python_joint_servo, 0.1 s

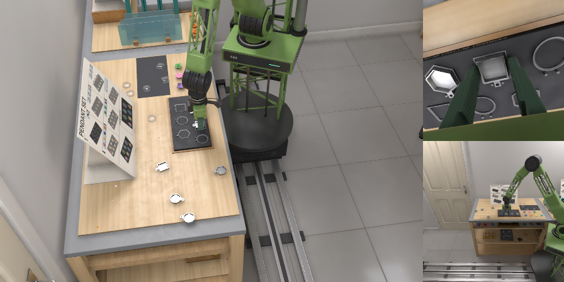R joints 4 33 123 0 23 59, 702 -43 27, 0 0 -100, 89 46 0, 41. Torso joints 603. Base. Camera 1859 461 1359, -61 -24 -75, -34 94 -3
arm.servo_j([0.067, 0.584, 2.152, 0.001, 0.408, 1.027])
arm.gripper.move(0.041)
torso.move(0.603)
base.move(0.000, 0.000, 0.000)

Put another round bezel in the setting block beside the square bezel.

arm.gripper.move(0.050)
